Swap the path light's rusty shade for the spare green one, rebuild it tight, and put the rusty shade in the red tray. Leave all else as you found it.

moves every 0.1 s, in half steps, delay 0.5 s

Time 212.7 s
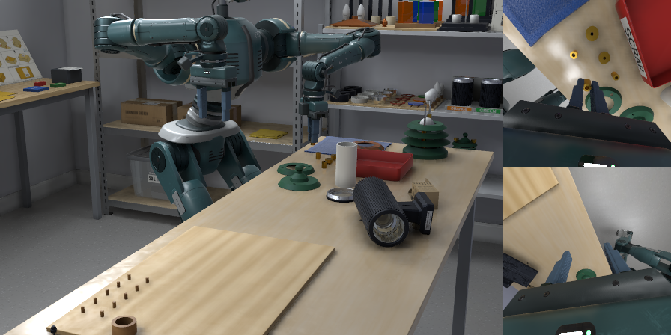C515 R476583665500600500419500559061e409534698 L549617771501600501537500407014e596548826

L587450513500476500500
L595472514500476500500e503496554
L599488514500478498500e503502552
L603494514500480498500e502506542
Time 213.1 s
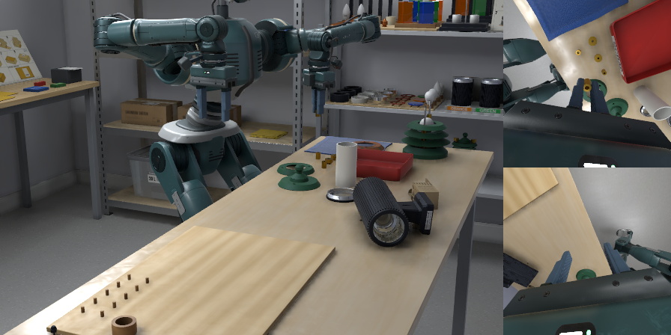C515 R476583665500600501419500559061e409534698 L555596772500600501553501415014e596539834

L603500516500480498500
L603500516500480498500
L603500516500482500500
L601500514500482500500
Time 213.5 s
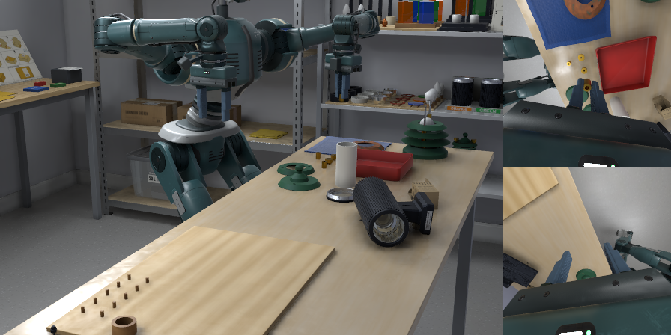C515 R476583665500600501419500559061e409534698 L576588776500600501568501427014e597538846

L603500514500480498500
L601500514500480498500e500498496
L603498516498480498500
L601500514498480498500
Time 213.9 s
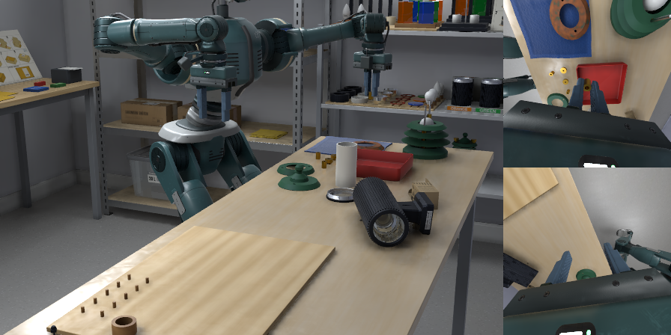C515 R476583665500600501419500559061e409534698 L599588780499600501578501438014e597540853

L593514513500482498500
L574524508500484498500
L542518504500490498500
hold
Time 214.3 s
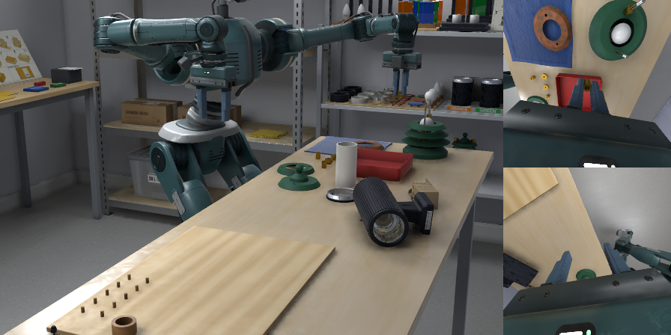C515 R476583665500600500419500559061e409534698 L622588783499600501587501450014e598541853

L500500498
hold
hold
L500508500
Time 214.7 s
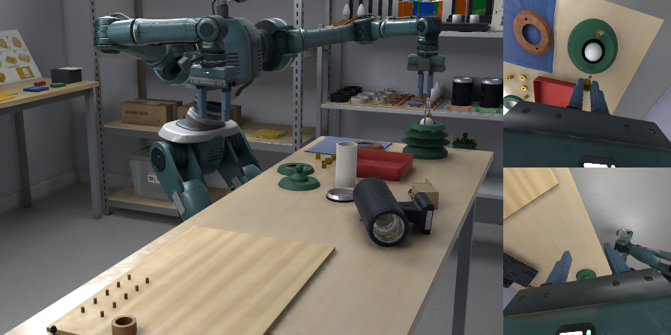C515 R476583665500600501419499559061e409534698 L638592786500600501592501461014e598543848

L500516500
L500516500
L500514500
L500512500
L500512500
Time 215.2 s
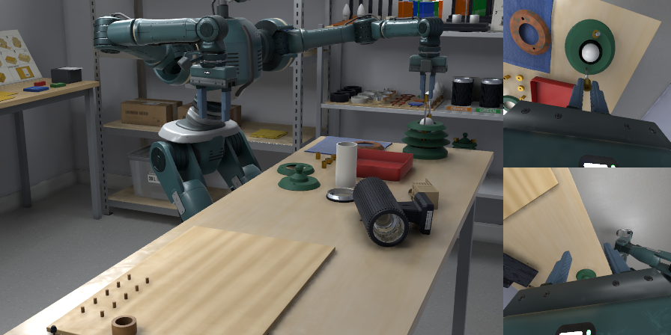C515 R476583665500600501419499559061e409534698 L638592786500600501592500461014e598543848

L500508500
hold
hold
L504508498504500506500
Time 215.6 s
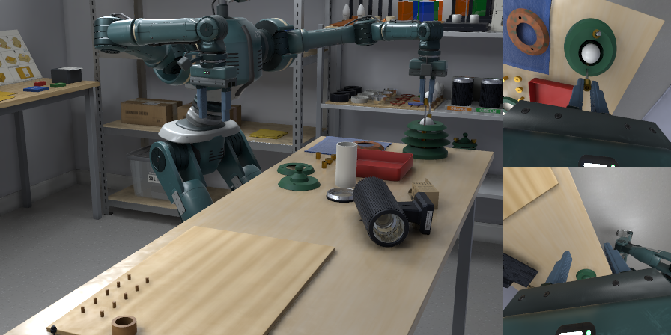C515 R476583665500600501419499559061e409534698 L638596786500600501592500461014e598545849

L506516496505500512500
L504518498
L504518498
L502520498496498492500e499500518
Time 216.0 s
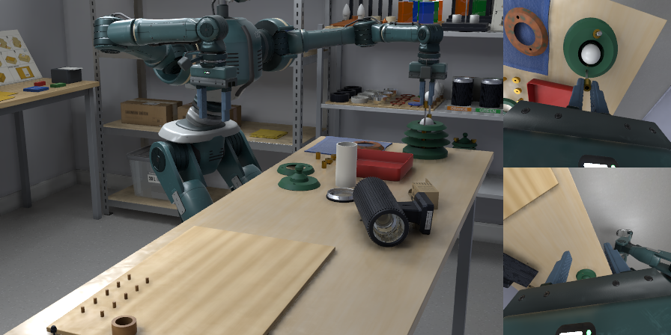C515 R476583665500600501419499559061e409534698 L638597786500600501592500461014e598545849

L500520500495498488500e498498530
L500524500494500492500
L500530500
L500534500
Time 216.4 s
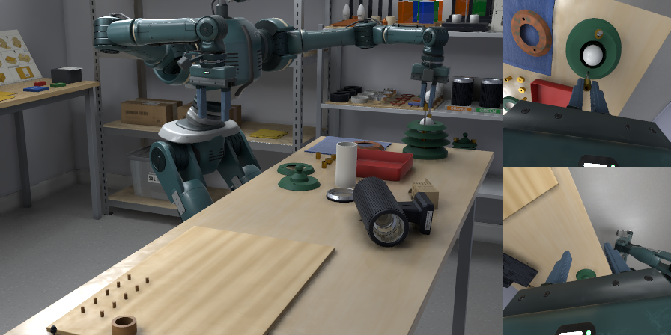C515 R476583665500600500419500559061e409534698 L638600786494600504592507461014e599547845

L500532500
L500526500
L500518500
hold
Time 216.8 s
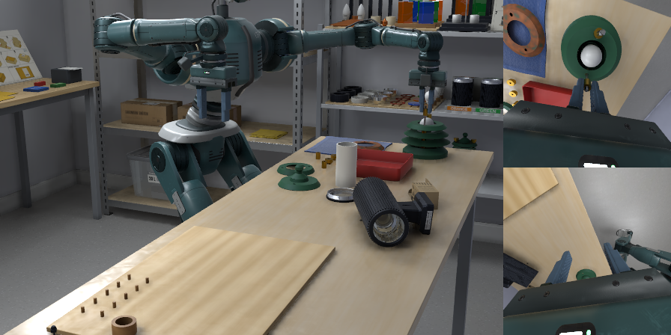C515 R476583665500600501419499559061e409534698 L638605786500600501592500461014e599548849

L500504500
hold
hold
L500502500500500500517
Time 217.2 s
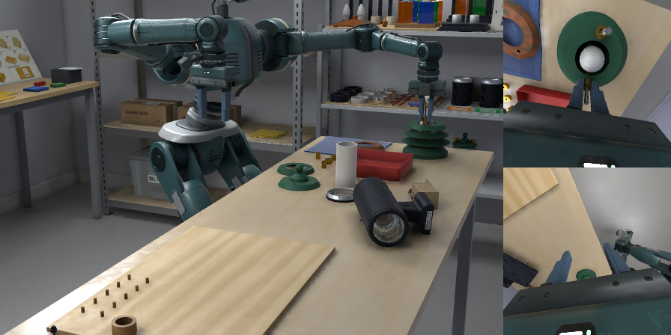C515 R476583665500600501419500559061e409534698 L638611786500600501592500461014e599550849

L500500500
L500498500
L500490500
L500468500
L498444500
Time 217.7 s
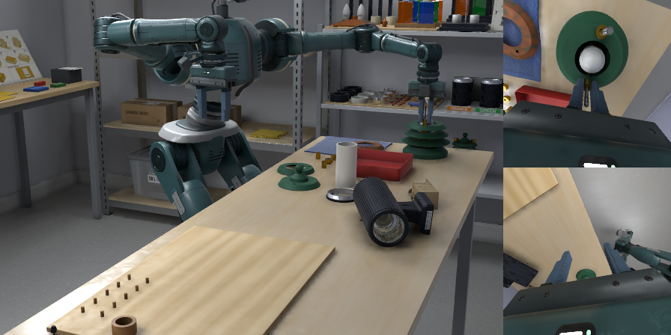C515 R476583665500600501419500559061e409534698 L638611786500600501592500461018e599550849

L488422495500506500500
L473416490502512500500e496464498
L439446478502518500500e496470504
L410482469500522500500e498486508
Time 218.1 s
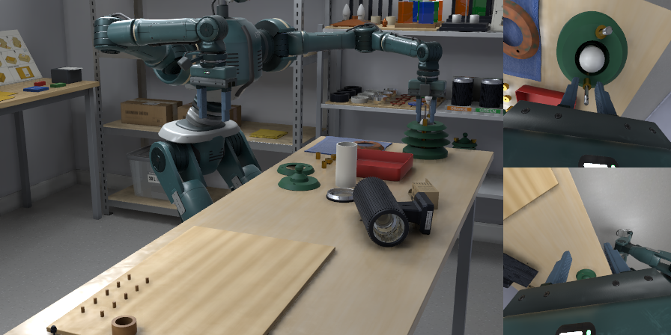C515 R476583665500600501419499559061e409534698 L638608786500600501592500461031e599549849

L398500464500522500500e500498500
L398502462500522500500e501498488
L396502462500522502500e499492482
L396500462500522502500
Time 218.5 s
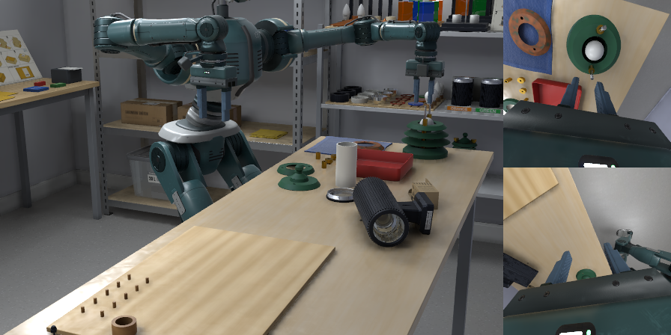C515 R476583665500600501419500559061e409534698 L631593783500600501589500454031e598543849

L398500464500522500500
L396502464500522500500
L396502462500522502500e495490452
L398500462500524502500e491486443
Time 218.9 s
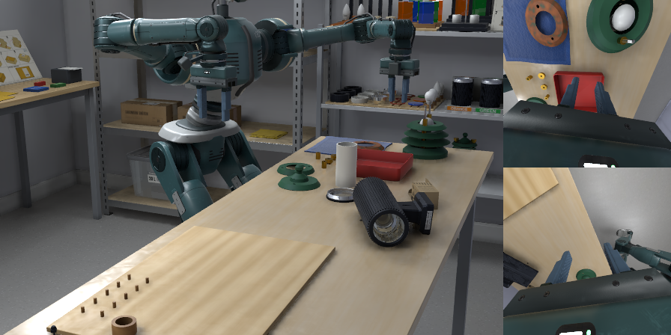C515 R476583665500600501419499559061e409534698 L608593775501600501579500439031e598542848

L396500464502524502500e489490439
L396500464500522500500e486490435
L398502462500522500500e480490429
L398504462500524502500e474492424
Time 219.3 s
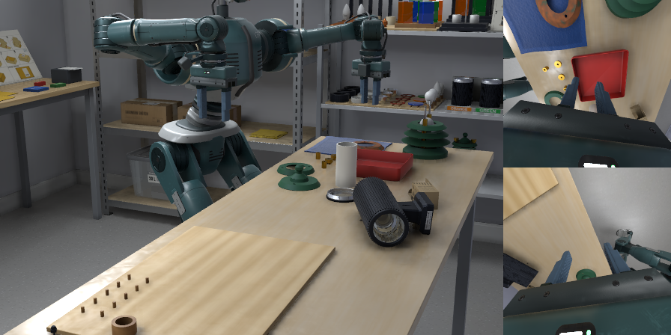C515 R476583665500600501419499559061e409534698 L583593765501600501566500425031e597540839

L398516464500524502500
L404530464500526500500
L418552469500530500500
L433574474500530502500
